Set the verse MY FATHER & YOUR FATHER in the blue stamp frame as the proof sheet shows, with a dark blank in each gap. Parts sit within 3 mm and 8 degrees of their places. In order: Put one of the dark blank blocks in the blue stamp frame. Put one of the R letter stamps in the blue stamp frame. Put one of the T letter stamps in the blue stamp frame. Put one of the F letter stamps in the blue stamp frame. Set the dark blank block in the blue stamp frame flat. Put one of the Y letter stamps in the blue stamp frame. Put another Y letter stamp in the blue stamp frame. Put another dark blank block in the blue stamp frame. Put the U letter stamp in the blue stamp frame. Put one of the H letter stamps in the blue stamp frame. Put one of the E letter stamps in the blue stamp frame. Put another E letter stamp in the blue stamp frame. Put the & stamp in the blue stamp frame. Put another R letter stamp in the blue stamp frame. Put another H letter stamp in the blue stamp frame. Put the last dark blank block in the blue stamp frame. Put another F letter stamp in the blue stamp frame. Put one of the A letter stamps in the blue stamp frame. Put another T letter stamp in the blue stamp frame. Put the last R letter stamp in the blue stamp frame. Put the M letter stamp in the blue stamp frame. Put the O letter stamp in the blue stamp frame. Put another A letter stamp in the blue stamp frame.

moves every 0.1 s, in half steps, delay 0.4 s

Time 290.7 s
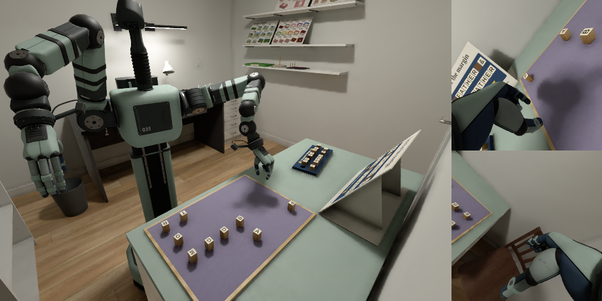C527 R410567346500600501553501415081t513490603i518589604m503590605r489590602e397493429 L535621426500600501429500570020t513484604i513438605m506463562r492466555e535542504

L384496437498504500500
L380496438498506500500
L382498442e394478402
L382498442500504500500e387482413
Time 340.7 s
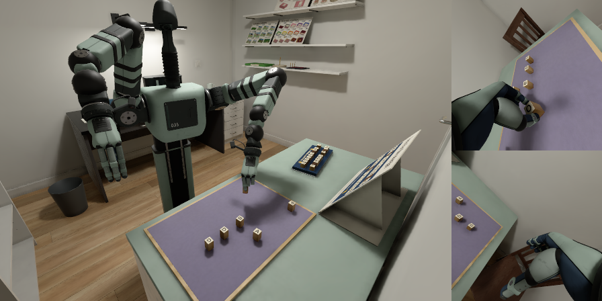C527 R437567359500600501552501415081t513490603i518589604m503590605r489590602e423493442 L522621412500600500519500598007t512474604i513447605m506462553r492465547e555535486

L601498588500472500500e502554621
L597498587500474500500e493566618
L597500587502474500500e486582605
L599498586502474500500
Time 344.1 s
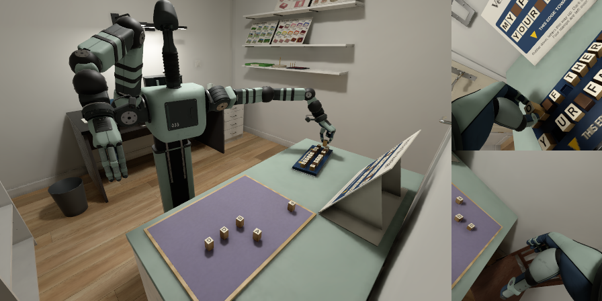C527 R437567359500600501552501415081t513490603i518589604m503590605r489590602e423493442 L638621512500600500423500564007t512474604i513447605m506462553r492465547e556564546

B475495501
B486497501
hold
hold
hold
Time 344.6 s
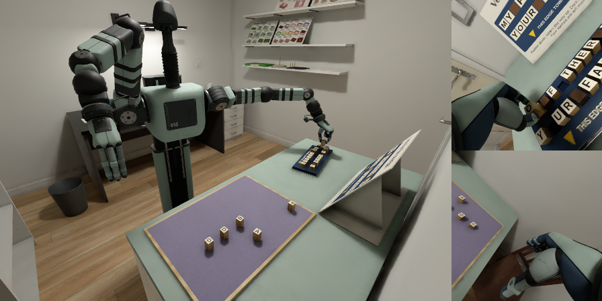C527 R435568362500600502552502415081t513490603i518589604m503590605r489590602e420493446 L635621515500600501423499564007t512474604i513447605m506462553r492465547e553564550

hold
hold
hold
hold
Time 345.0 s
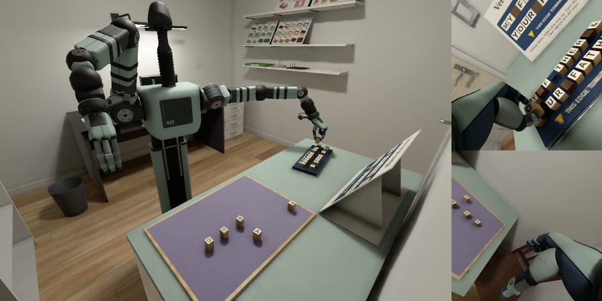C527 R430566367500600501552500415081t513490603i518589604m503590605r489590602e418493448 L631620520500600500423500563007t512474604i513447605m506462553r492465547e550564553

hold
hold
hold
L498502502
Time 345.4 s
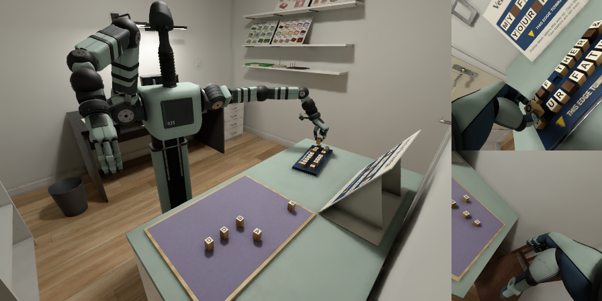C527 R431567366500600501552501415081t513490603i518589604m503590605r489590602e418493448 L631620519500600500423500563007t512474604i513447605m506462553r492465547e550564553

L500512500
L498526500500498498500
L498534500
L496530500500498500500
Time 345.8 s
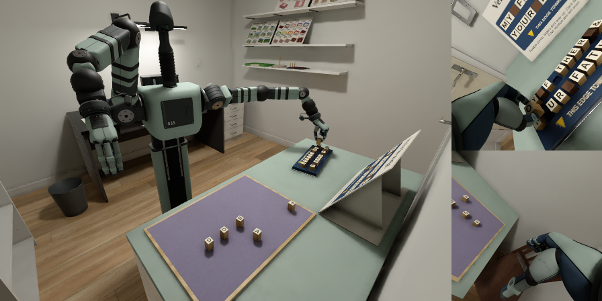C527 R432567365500600501552501415081t513490603i518589604m503590605r489590602e418493448 L632621519500600501423500564007t512474604i513447605m506462553r492465547e550564553

L496516500500498500500
L496504502
hold
hold
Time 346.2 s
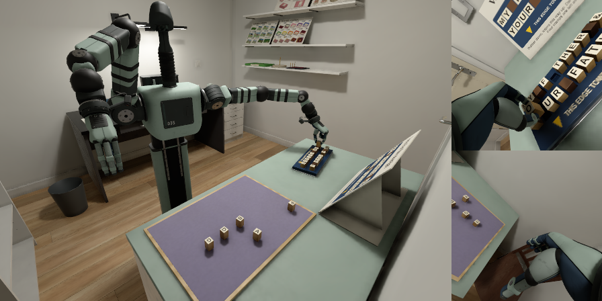C527 R431567365500600501552501415081t513490603i518589604m503590605r489590602e418493448 L632626518501600501422500563007t512474604i513447605m506462553r492465547e550565553

hold
hold
hold
hold
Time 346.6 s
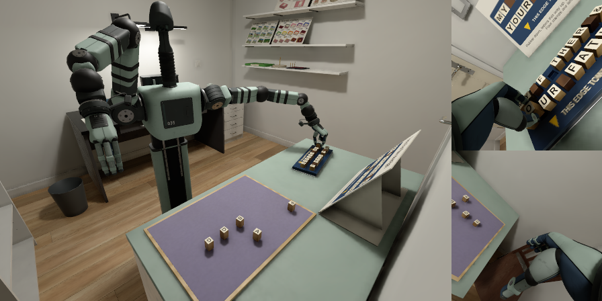C527 R431567365500600501552501415081t513490603i518589604m503590605r489590602e418493448 L632628518500600501422500562007t512474604i513447605m506462553r492465547e550565553

hold
L496500502
L496504502500504500500t501484494i503516494r500499500
L494506501
L496506502
L496506502
L496506502
L496506502
L496506502
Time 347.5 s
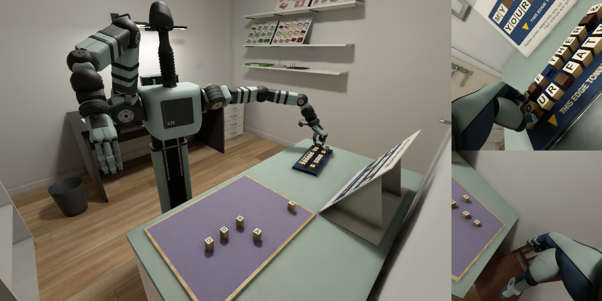C527 R431567365500600501552501415081t513490603i518589604m503590605r489590602e418493448 L632630519500600501423500564007t511474604i513447605m506462553r492464547e550565553

L496508502
L496508500
L498504502
hold
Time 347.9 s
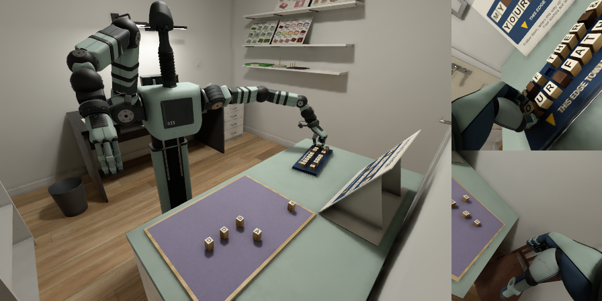C527 R431567365500600501552501415081t513490603i518589604m503590605r489590602e418493448 L632632519500600501423500564007t511474604i514447605m506462553r492464547e550565553

hold
hold
hold
hold
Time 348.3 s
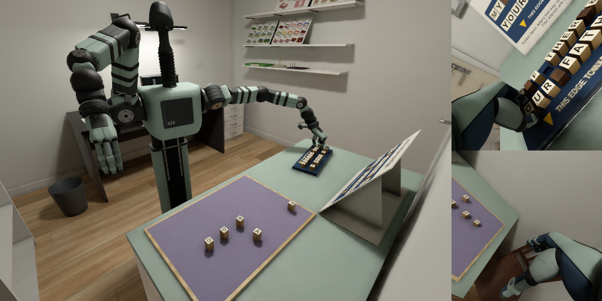C527 R431567365500600501552501415081t513490603i518589604m503590605r489590602e418493448 L632633519500600501423500564007t512474604i514447605m506462553r492464547e551565552

L496500500t501492498i501508498
Lt499500500i500501500
L496500502t500501500i500499500
hold
L496498502i500499500
L496492500t500501500i500499500
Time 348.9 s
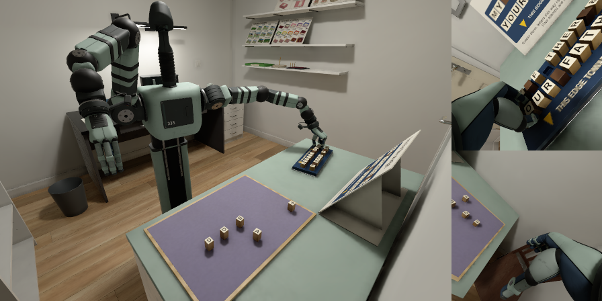C527 R431567365500600501552501415081t513490603i518589604m503590605r489590602e418493448 L632633519500600501423500564007t512475604i514447605m506462553r492464547e551565552

L496480500t500503500i500497500
L496470500
L491458491500496498500m500500502r500501502
L482450480500490500500t501502500i500499500m500500505r500501504
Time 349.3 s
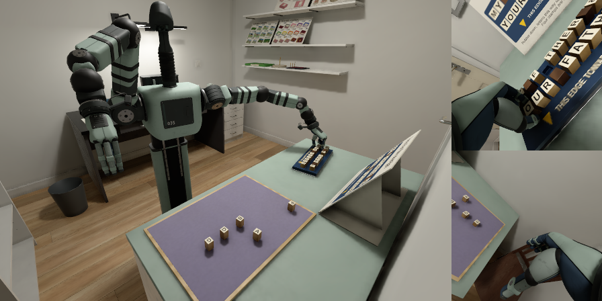C527 R431567365500600501552501415081t513490603i518589604m503590605r489590602e418493448 L632634519500600501423500564010t512476604i513445605m506462553r492464547e551565553

L465456458500480500500t501504500i499496500m500502506r500502505
L451464438502472500500m500501506r500501505
L442476425502464498500m500500505r500501504
L438486421500462500500
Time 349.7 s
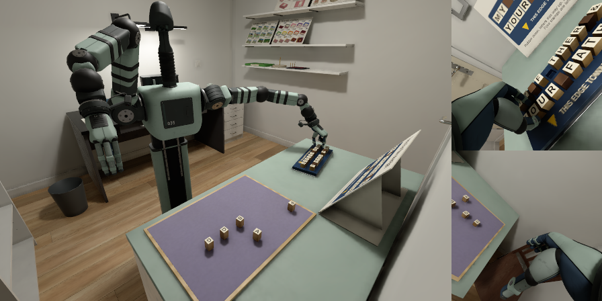C527 R431567365500600501552501415081t513490603i518589604m503590605r489590602e418493448 L632628518501600501422500563014t511479604i513443605m506462553r492464548e550566554

L438496421500462500500i500499500
L441496419500460500500r500500501
L440496421500460500500t500501500
L439496419498460500500
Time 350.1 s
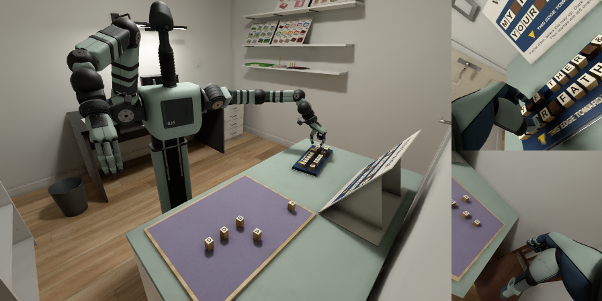C527 R431567365500600501552501415081t513490603i518589604m503590605r489590602e418493448 L623621506501600501411500546019t512482604i512439605m506464561r492466554e548570557

L440496421498460500500
L441496419498460500500
L441496419498460500500e504430354
L439496417498460500500e486432341
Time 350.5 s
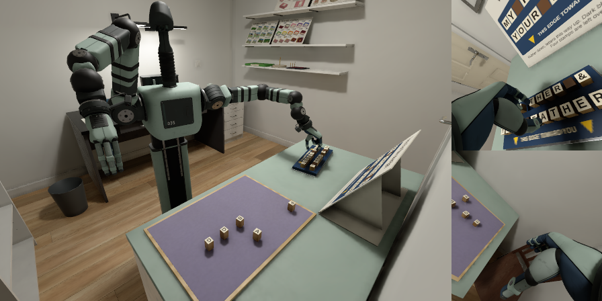C527 R431567365500600501552501415081t513490603i518589604m503590605r489590602e418493448 L611621489500600502402500520020t512483604i512438605m506463562r492466555e552559549

L441496419498460498500e468444341
L439494419500460498500e451458344
L439494419500460500500e438472350
L439496417498460500500e427484361
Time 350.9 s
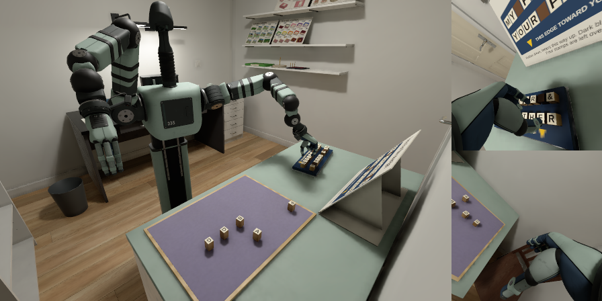C527 R431567365500600501552501415081t513490603i518589604m503590605r489590602e418493448 L600621473500600501400500495020t512483604i512438605m506463562r492466555e556542523

L439496417498460500500e420500370
L441496419498460500500e413514379
L440498421498460500500e408528391
L440498421500462500500e401544398
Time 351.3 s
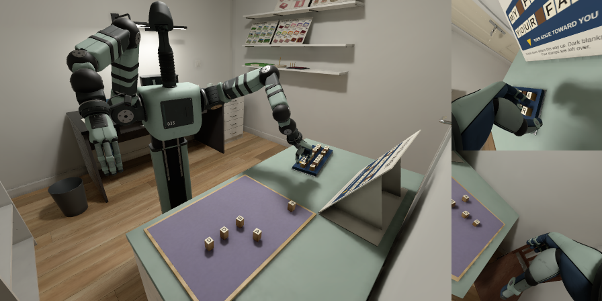C527 R431567365500600501552501415081t513490603i518589604m503590605r489590602e418493449 L586621454500600501407501464020t512483604i512438605m506463562r492466555e547532491

L440498421500462500500e398568406
L442498421498462500500e397588418
L446500429498466500500e406596437
L456500443498476500500
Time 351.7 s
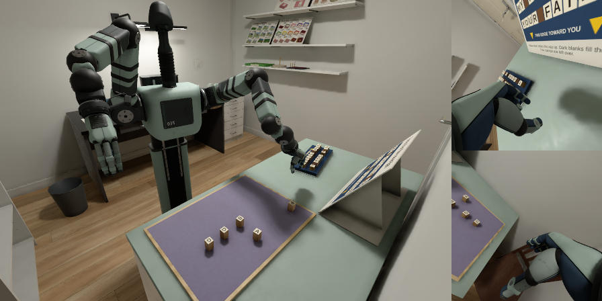C527 R431567365500600501552501415081t513490603i518589604m503590605r489590602e418493449 L574621437500600500422500438020t512483604i512438605m506463562r492466555e529534466

L468500464498484500500
L484500484498490502500
L494498497
hold
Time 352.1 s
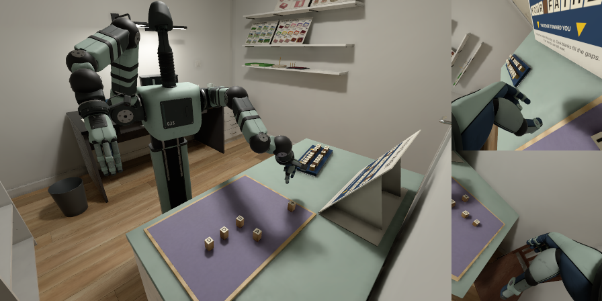C527 R431567365500600501552501415081t513490603i518589604m503590605r489590602e418493449 L562621420500600501441501419020t512483604i512438605m506463562r492466555e509549450

hold
hold
hold
hold
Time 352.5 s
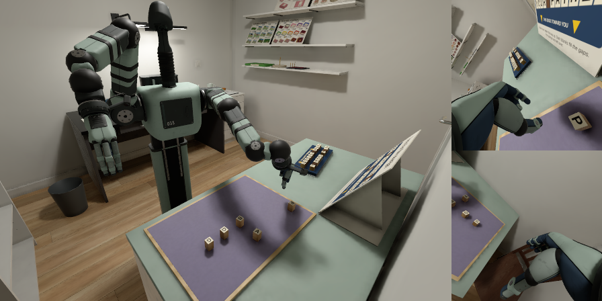C527 R431567365500600501552501415081t513490603i518589604m503590605r489590602e418493449 L558621414500600500448500415020t512483604i512438605m506463562r492466555e504558447

L501500506
L503500508
hold
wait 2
B501498498
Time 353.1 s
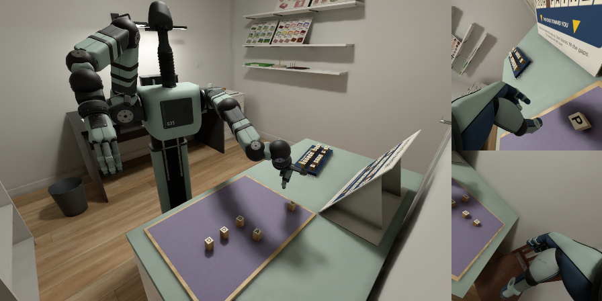C527 R431567365500600501552501415081t513490603i518589604m503590605r489590602e418493449 L558621414500600500448500415020t512483604i512438605m506463562r492466555e504557447

B507489490
B515475477
B523463465
L489500491 B527456459
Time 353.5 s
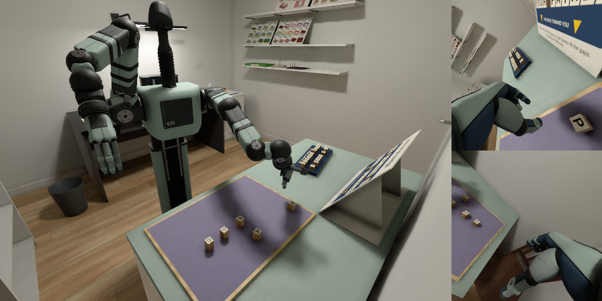C527 R431567365500600501552501415081t513490603i518589604m503590605r489590602e418493449 L558621415500600500448500415020t512483604i512438605m506463562r492466555e504557447

B528454458
B525459463
B519470471
B509485485
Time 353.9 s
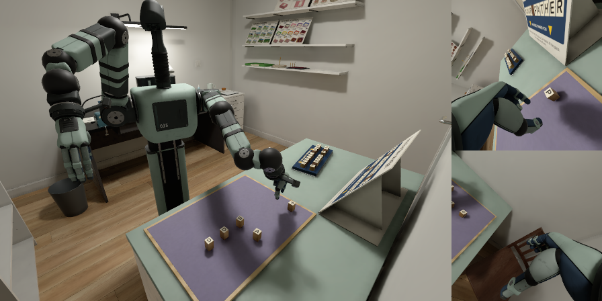C527 R415567354500600501546501411081t513490603i518589604m503590605r489590602e409493440 L545622394499600500441499419020t512483604i512438605m506463562r492466555e496558434

hold
hold
hold
hold
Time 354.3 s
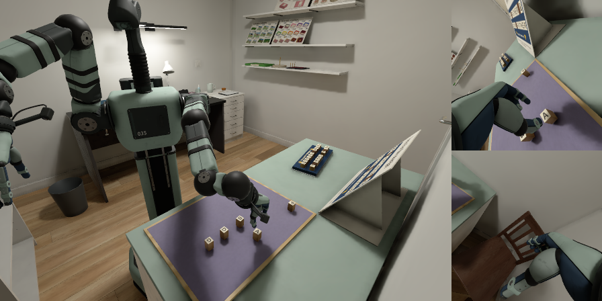C527 R390568339501600502537501407081t513490603i518589604m503590605r489590602e393493426 L524621366500600501434501425020t512483604i512438605m506463562r492466555e478557410

hold
hold
hold
hold
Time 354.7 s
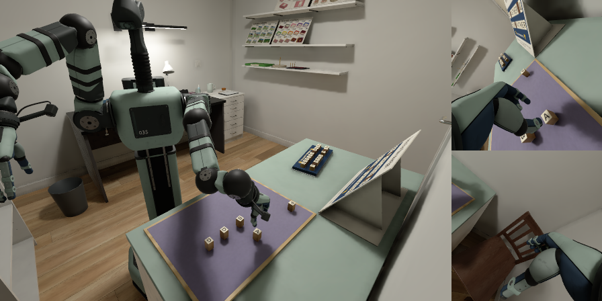C527 R392567341500600501537501407081t513490603i518589604m503590605r489590602e392493425 L526621368499600500434499425020t512483604i512438605m506463562r492466555e477557408

hold
hold
hold
hold
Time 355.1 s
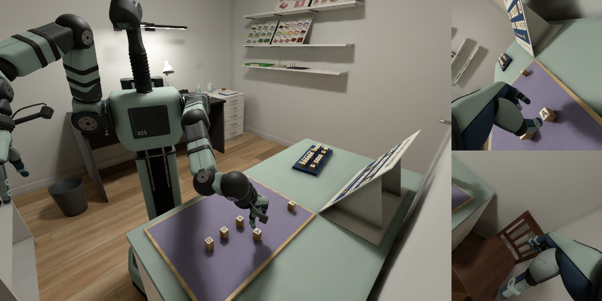C527 R390567340500600501537501407081t513490603i518589604m503590605r489590602e392493425 L525621367500600500434500425020t512483604i512438605m506463562r492466555e477557408

hold
hold
L500512504
L498528502t500499500i500501500
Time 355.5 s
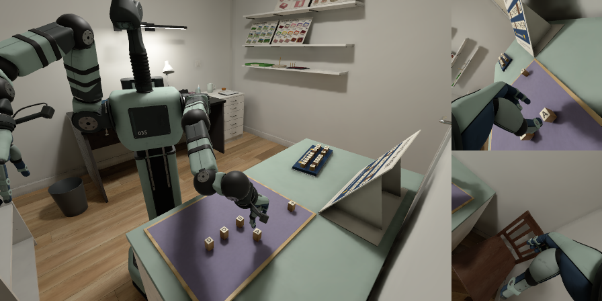C527 R391567340500600501537501407081t513490603i518589604m503590605r489590602e392493425 L525621367500600500434500425020t512483604i512438605m506463562r492466555e477557408

L498542502t501497500i501503500
L500546500t501492499i501508499m500500498r500500498
L500540502t500498500i500502500m499500500r499500500
L500528504t500499500i500502500r500500501
L500514504t500494499i500506499m500500499r500500499
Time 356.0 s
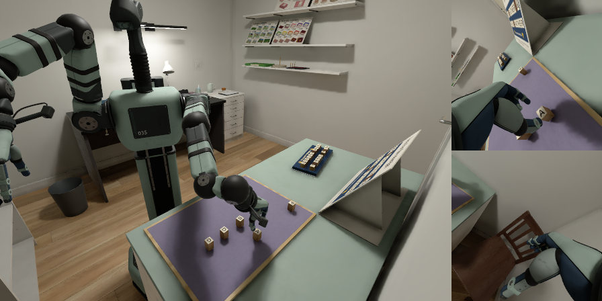C527 R391567340500600501537501407081t513490603i518589604m503590605r489590602e392493425 L524624367500600500434500425020t512483604i513438605m506463562r492466555e477559408

L502506504t500499500i500501500m500500501r500500501
Lt500498501i500503501
Lt500500501i500501500r500500501
Lt501492499i501509498m500500499r500500498
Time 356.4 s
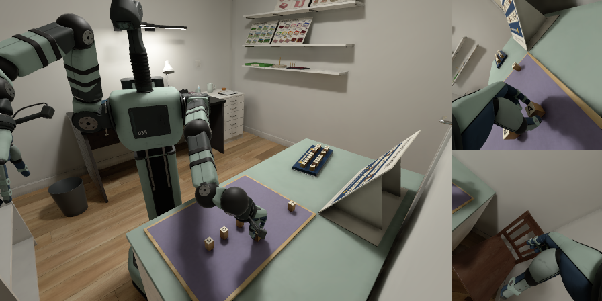C527 R391567340500600501537501407081t513490603i518589604m503590605r489590602e392493425 L524633367500600500434500425014t513479604i513443605m505463562r492466555e478566408

Lt501484496i502516495m500500497
Lt501483495i502516495r500500497
Lm500500497
L498498504i502516494m500500497r500500498
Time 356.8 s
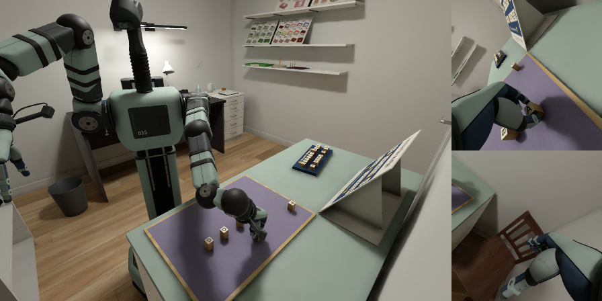C527 R391567340500600501537501407081t513490603i518589604m503590605r489590602e392493425 L525634367500600500434500425010t513477604i513446605m505463562r491466556e478567408

Lt502483494r500500498
Lm500500497r500500498
L500498504
Lm500500498r500499498
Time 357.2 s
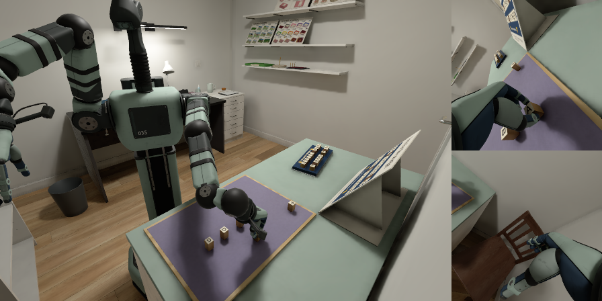C527 R391567340500600501537501407081t513490603i518589604m503590605r489590602e392493425 L525634367500600500434500425007t512475604i513448605m505463559r491466552e478567408

Lt502484495m500500498r500499498
L500492504
L500482504m500499498r500499498
L503466508500502500500
L509452513500506500500
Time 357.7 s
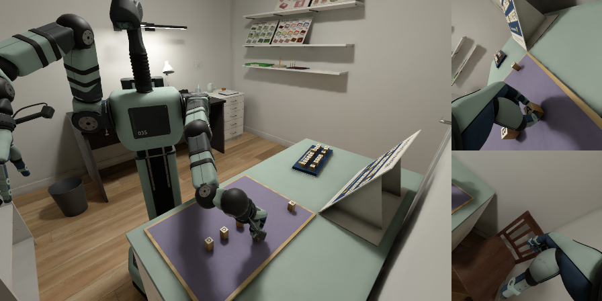C527 R391567340500600501537501407081t513490603i518589604m503590605r489590602e392493425 L524634366500600500434500425007t513474604i513448605m505463555r491466550e478567408

L527448527500512500500
L549456548502520500500e544402519
L563468563502530500500
L571480570500536500500
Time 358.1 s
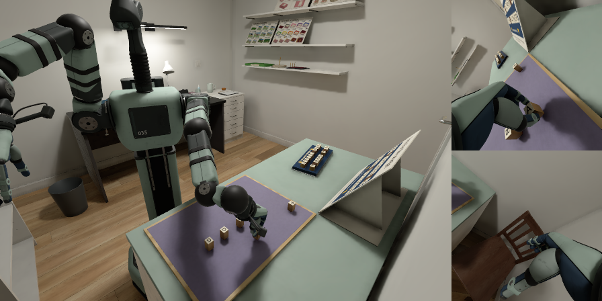C527 R391567340500600501537501407081t513490603i518589604m503590605r489590602e392493425 L524632366500600500434500425007t513475604i513448605m505463553r491465548e478564408

L576492575500540500500
L576498573500540500500
L576498573500538500500
L576500573500538500500
